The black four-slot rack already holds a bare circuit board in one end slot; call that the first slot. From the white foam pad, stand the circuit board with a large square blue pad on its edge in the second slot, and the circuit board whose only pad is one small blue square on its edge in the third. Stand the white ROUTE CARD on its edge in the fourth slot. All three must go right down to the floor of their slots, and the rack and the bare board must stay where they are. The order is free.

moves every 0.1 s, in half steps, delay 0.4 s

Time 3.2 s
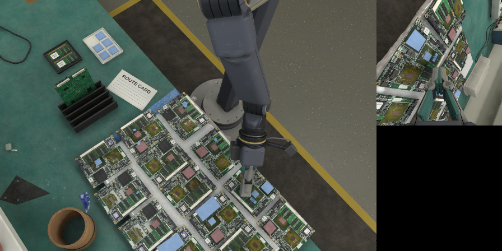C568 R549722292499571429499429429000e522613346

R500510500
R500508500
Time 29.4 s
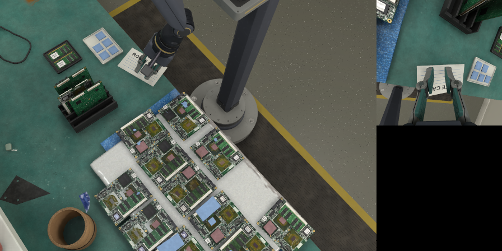C568 R483726377451587497419456538026e487605373

R544504554514470545500
R526512548512474540500e624646481
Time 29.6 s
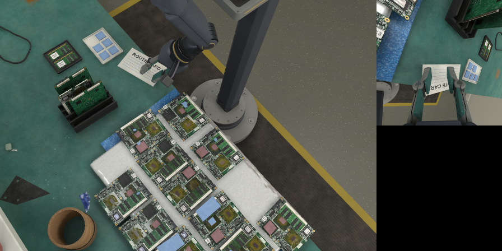C568 R489725375435576501427438527030e499615357

R513522528510480528500e605602499
R505530509505488516500e560564508
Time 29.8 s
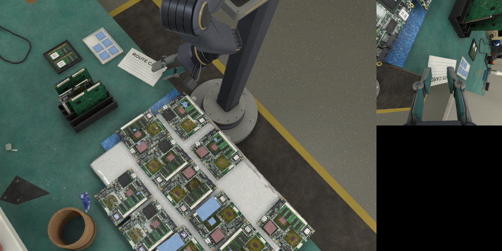C568 R497725379422563500438423514030e511630344

R500530500501496507500
R496522498501500502500
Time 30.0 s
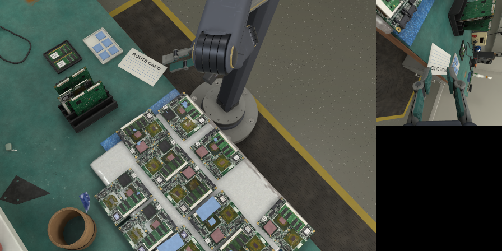C568 R502725385412548493452412503030e525649339

hold
R500502500
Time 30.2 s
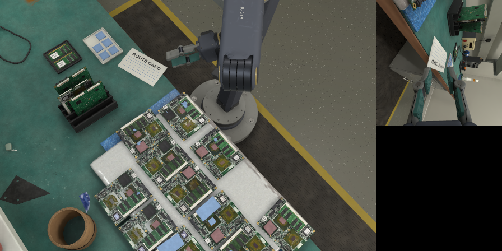C568 R503728388408537487463407496030e538661338

hold
hold
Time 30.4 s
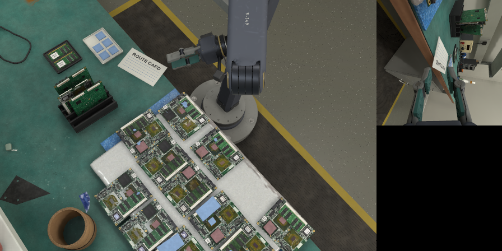C568 R503731388407534485466406495030e541666339

R490502500
R479504499
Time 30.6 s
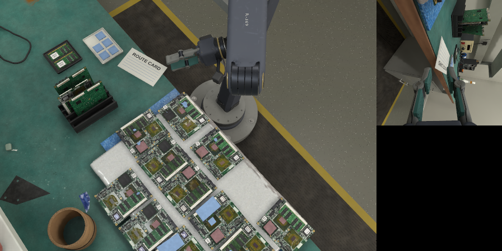C568 R503732388407534486466406494030e541666340

R473506496
R471508496
R476506496
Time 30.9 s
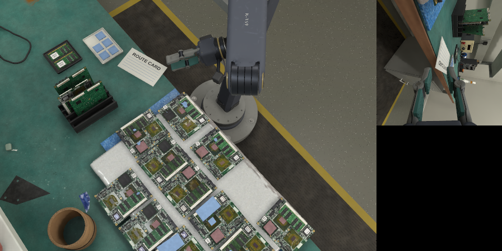C568 R503732388407535486466406494030e540666339

R483502498
R492494499
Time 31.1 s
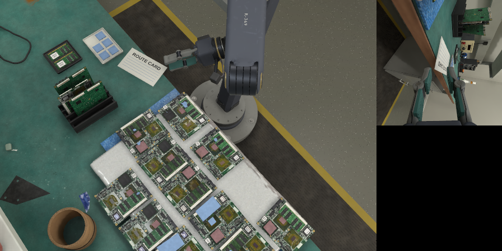C568 R501733388407535486466406494030e539666340

R499484498
R500474500
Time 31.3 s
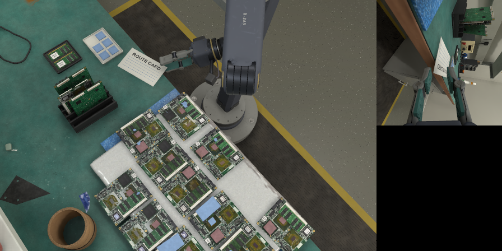C568 R497733388407535486466406494030e537666340

R498466501500500500470
R496464498
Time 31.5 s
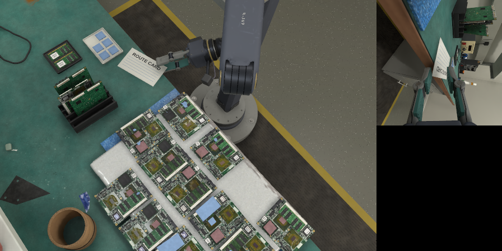C568 R495734388407535486466406494030e536666340

R494466499
R496480501
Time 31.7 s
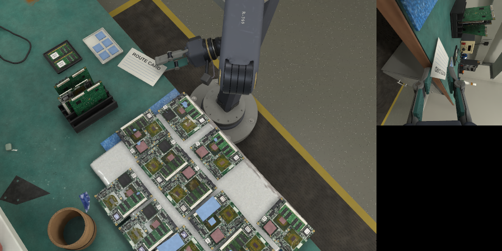C568 R495732387407535486466406494030e536664339

hold
R500500500
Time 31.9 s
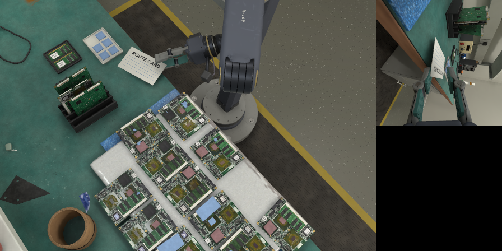C568 R495728387407535486466406494030e536661339

hold
hold
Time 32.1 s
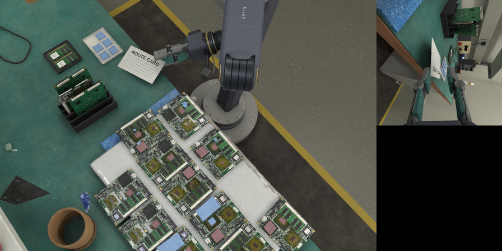C568 R494724387407535486465406494030e535658338

hold
hold
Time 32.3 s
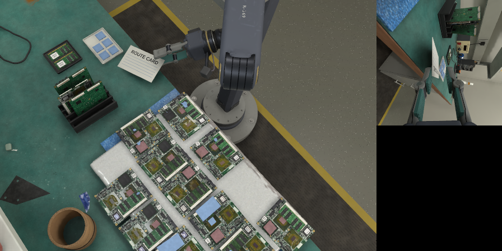C568 R494724387407535486466406495024e535657338

hold
R496490495
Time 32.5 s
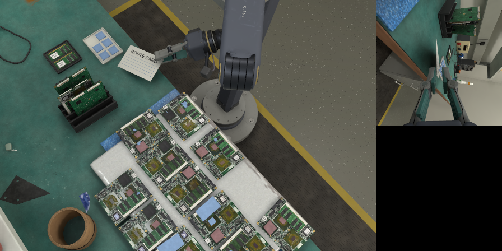C568 R494724387407535486466406494007e535657338

R496478483497502497500
R498458437491506492500
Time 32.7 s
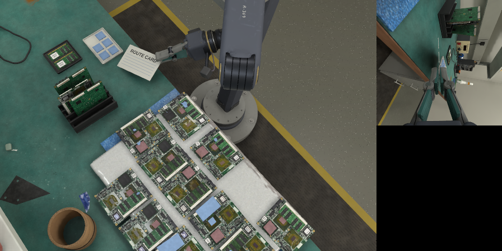C568 R494724387407535486466406494002e535657338

R501438391481508487500e463314512
R500424376471512477500e431288548
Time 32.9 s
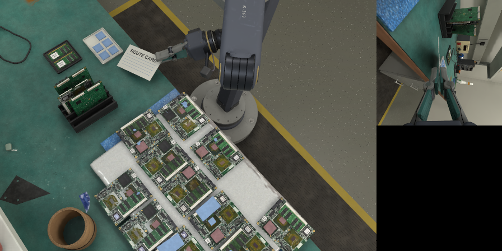C568 R494724387407535486466406494002e535657338

R496418382465516469500e432294584
R483420403459518466500
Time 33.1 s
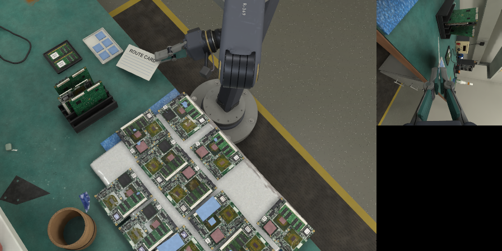C568 R494721386408536486465407495002e534653337

R472426427455520464500
R458438452454520463500
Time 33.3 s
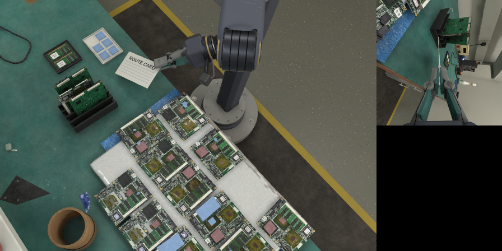C568 R494715374409540487460409503002e531632338

R450450471454520463500
R444468489453520461500
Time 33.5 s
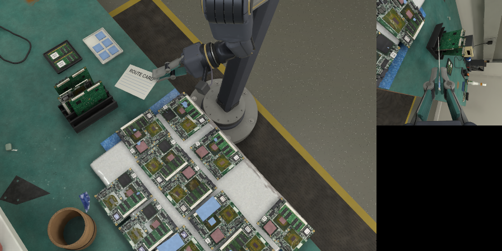C568 R494706360414549488450415517002e523609347

R440482502453522461500
R432496509456522461500
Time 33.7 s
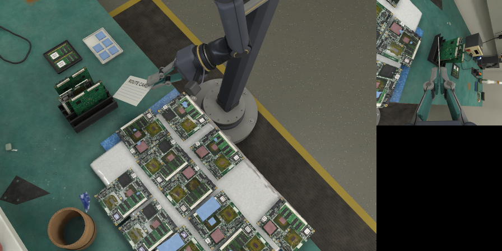C568 R491697352420558485441427535002e518592361

R427510508458520464500
R431518510467514473500
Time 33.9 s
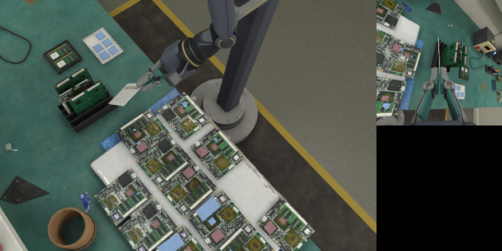C568 R485692349428566480435444552002e515581375

R439522514479510481500
R457520514488506489500
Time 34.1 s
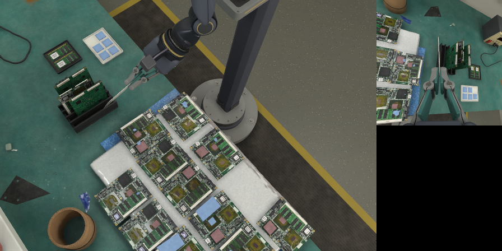C568 R478689349436572473433465566002e512577385

R477514513
R492508509498500501500
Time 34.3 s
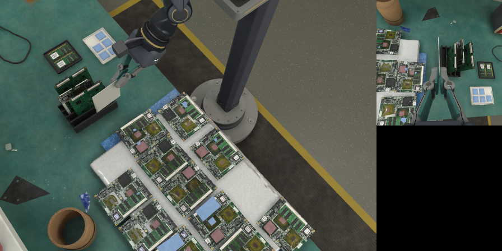C568 R470690349444576466435486575002e505577394

hold
R500500500
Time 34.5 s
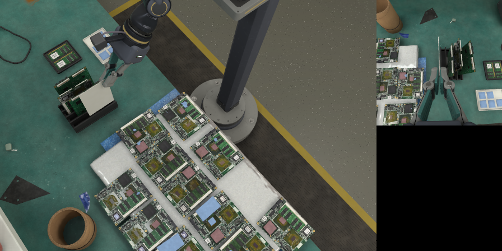C568 R463693351449577462438497578002e499579399

hold
hold
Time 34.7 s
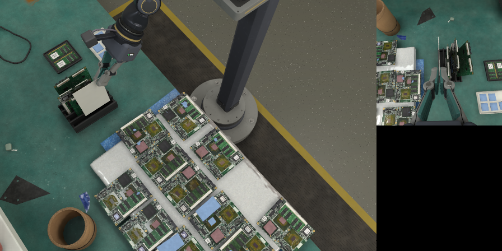C568 R460694352450577461438500579002e495581402

hold
R500504500
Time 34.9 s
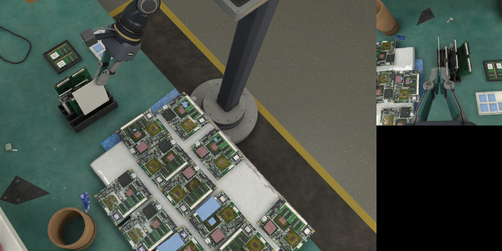C568 R460695353450577460438500579002e494581402

R503512500498500501500
R503520500
R503528500498500501500
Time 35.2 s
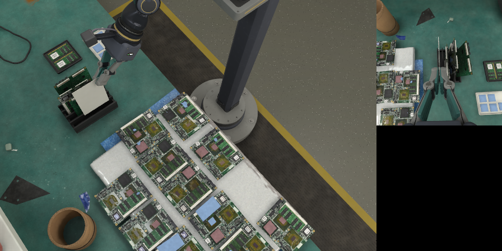C568 R460695353450577460438500579002e495581402

R500530500
R500528500
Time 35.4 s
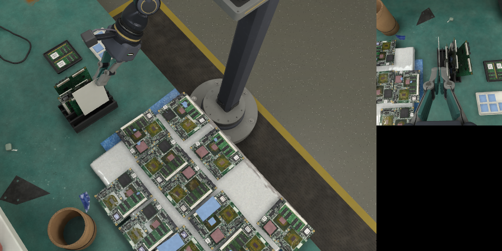C568 R460695353449577460438500579002e494582402

R502524499
R502518499
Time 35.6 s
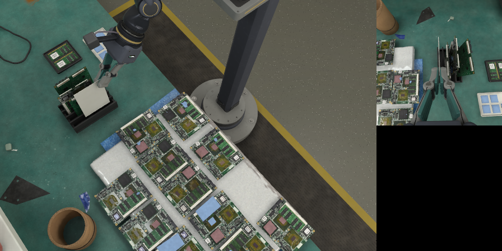C568 R460698353449576460438500579002e492584402

R500510500
R500506500
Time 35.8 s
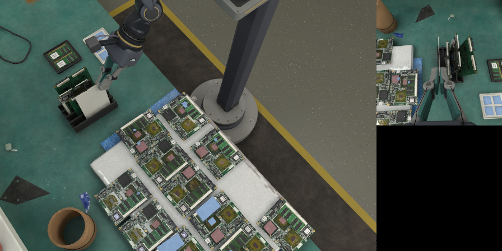C568 R460701353449576460438500579002e488587401

hold
hold
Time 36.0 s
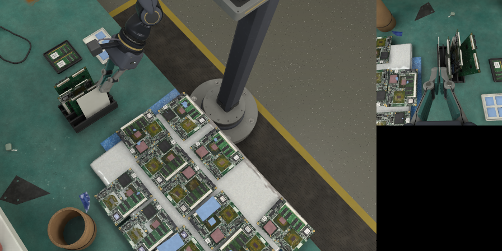C568 R460704353449576460438500579002e486590400

hold
R500500500500500500510
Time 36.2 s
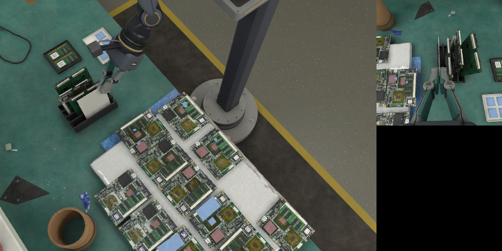C568 R460705353449576460438500579002e485591400

R500500500500500500506
hold
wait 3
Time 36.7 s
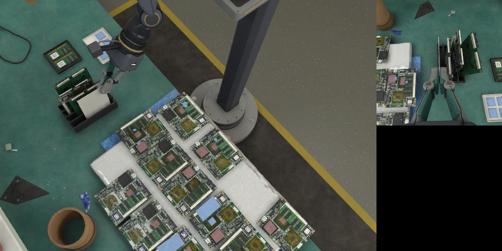C568 R460705353449576460438500579002e485591400

R500492500
R500480500
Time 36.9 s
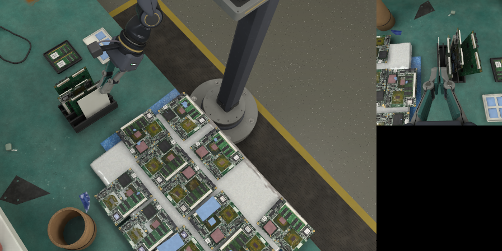C568 R460705353449576460438500579006e485591400

R498478504
R493486511
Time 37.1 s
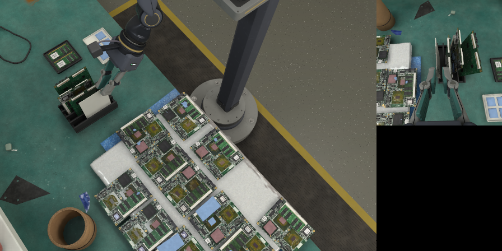C568 R460705353449576460438500579012e485591400

R493492513
R499492511
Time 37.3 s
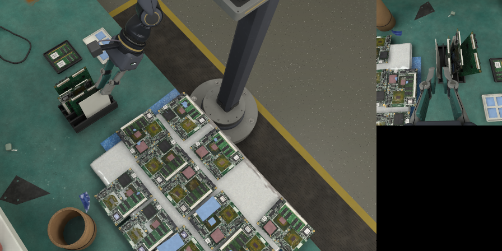C568 R460704353449576460438500579012e485590400

R506488511
R513480513
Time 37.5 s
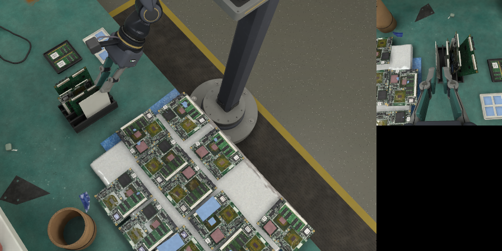C568 R460701353449576460438500579012e487588401

R516472513
R515470509500500497500
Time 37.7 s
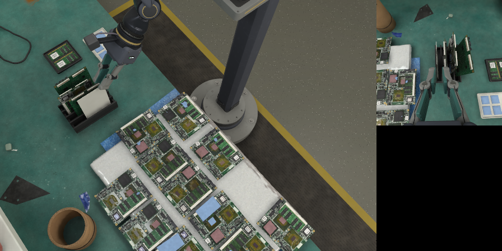C568 R460700355449576460438500579012e488587403

R522460505505500493540
R535444505510500487540
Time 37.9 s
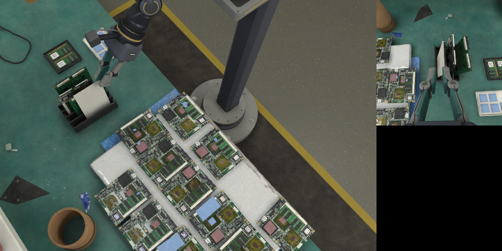C568 R460699356449576460438500579012e489586404

R539444504511500486540
R531458500510500490540
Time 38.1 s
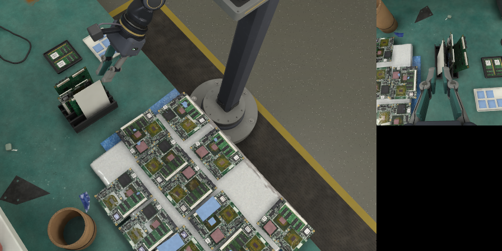C568 R462695357449576460438501579012e492583405

R520474499505500493540
R509490498502500496540
